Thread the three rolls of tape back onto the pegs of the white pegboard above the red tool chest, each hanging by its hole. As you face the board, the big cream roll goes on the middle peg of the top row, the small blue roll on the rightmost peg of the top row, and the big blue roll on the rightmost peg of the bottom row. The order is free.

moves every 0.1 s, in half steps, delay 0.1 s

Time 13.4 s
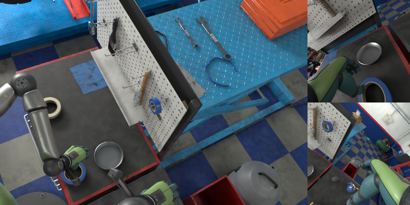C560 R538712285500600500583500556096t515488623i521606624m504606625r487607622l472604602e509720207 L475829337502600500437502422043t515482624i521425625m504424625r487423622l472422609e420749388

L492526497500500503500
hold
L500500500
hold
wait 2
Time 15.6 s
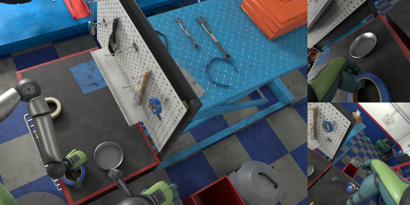C560 R538712285500600500583500556096t515488623i521606624m504606625r487607622l472604602e509720207 L475843338500600500436500423013t515469625i521441626m504442626r487444622l472441609e423759388

L501496501t503473489i499514494m500506497
L503476503i499515494r501504498
L507452505500498497500i499516494m501507498r501505498l501501500
L514426509499496493500
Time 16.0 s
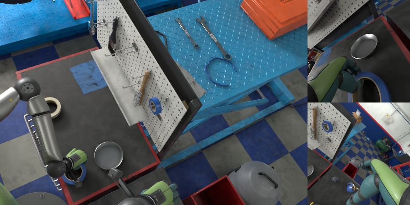C560 R538712285500600500583500556096t515488623i521606624m504606625r487607622l472604602e509720207 L475840339500600500437500423010t516465624i521440625m504442624r488446621l472443609e422757388

L523406517498492486500t502473488i499517493r500503499
L527402521497486476500m500507497
L529408523497482467500
L530418524497482467500i499518493
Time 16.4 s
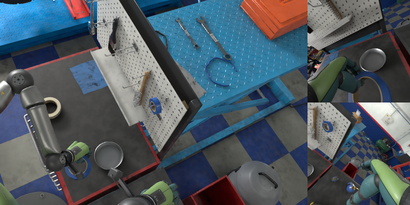C560 R538712285500600500583500556096t515488623i521606624m504606625r487607622l472604602e509720207 L480823342511599499442506419009t517465624i521440625m504442625r487447621l473444609e417748390

L529426523497482467500
L529428523496482466500
L529434520496482466500
L532436523497480464500
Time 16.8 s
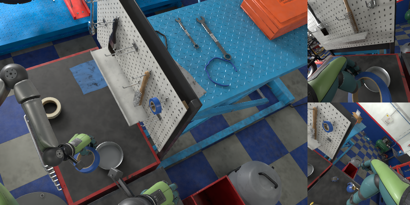C560 R538712285500600500583500556096t515488623i521606624m504606625r487607622l472604602e509720207 L488804347539592500458517411009t516466624i523441625m504442625r487447621l473444609e413742393

L530440521497480464500
L530442521497482467500
L530444521497482467500
L534442523496482466500
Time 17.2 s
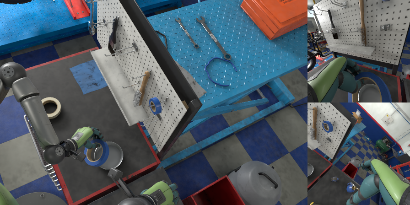C560 R538712285500600500583500556096t515488623i521606624m504606625r487607622l472604602e509720207 L496791352560580505477524406009t516466624i523441625m504442625r487446621l473444609e412740393

L534442523496482466500
L536442524497480467500
L539440524497480464500
L543438526497482464500e515484484
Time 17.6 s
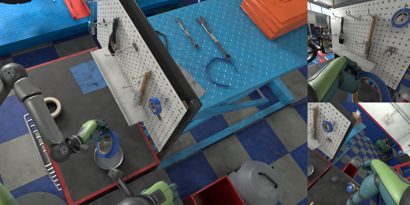C560 R538712285500600500583500556096t515488623i521606624m504606625r487607622l472604602e509720207 L504777357577563513497524403009t516466624i523441625m504442625r487446621l473444609e413740391

L547436530497482467500e514470477
L554432532497482467500e518476475
L557434532497484470500e518476473
L545450529498490483500m500506497r501504498e511468474
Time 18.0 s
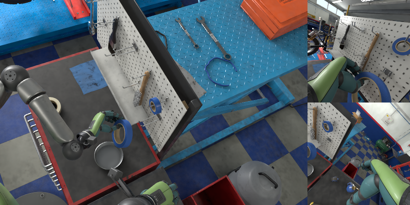C560 R538712285500600500583500556096t515488623i521606624m504606625r487607622l472604602e509720207 L515763364588542523515521403009t516466624i523441625m504442625r487446621l473444609e417735387

L533464521500496492500e505474482
L515482511
L504494504
hold
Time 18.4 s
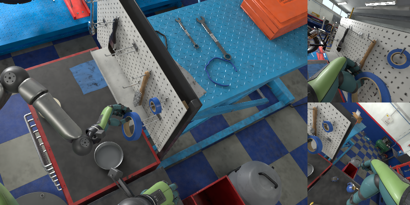C560 R538712285500600500583500556096t515488623i521606624m504606625r487607622l472604602e509720207 L522756368589537526520520404009t516466624i523441625m504442625r488446621l473444609e419731383

L500500500
L504500502
L515502511499502496500
L527504521499504493500
L534510526500502494500
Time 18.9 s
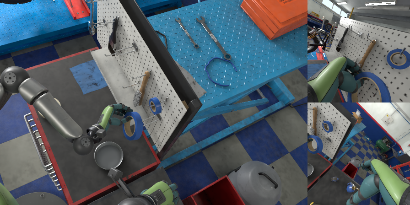C560 R538712285500600500583500556096t515488623i521606624m504606625r487607622l472604602e509720207 L523756369590536525519519404009t516466624i523441625m504442625r488446621l473444609e419731383

L534516523502500493500
L532522517503500489500
L526526514505498485500
L519532509507496480500
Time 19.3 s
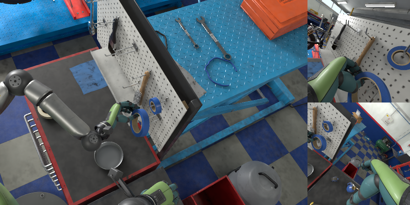C560 R538712285500600500583500556096t515488623i521606624m504606625r487607622l472604602e509720207 L531759374592530525520519404009t516466624i523441625m504442625r488446621l473444609e422736382

L515534505507492478500e528528483
L510532502505490479500e529532482
L509530498505488482500e529532479
L506526497503488489500e525522477
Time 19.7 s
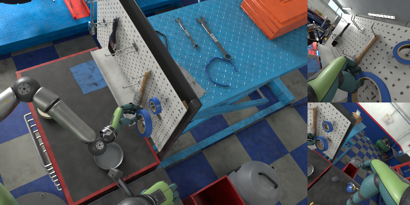C560 R538712285500600500583500556096t515488623i521606624m504606625r487607622l472604602e509720207 L534765376594515531527520406009t516466624i523441625m504442625r488446621l473444609e428743379

L503520497503490492500e521512478
L501510499
hold
hold
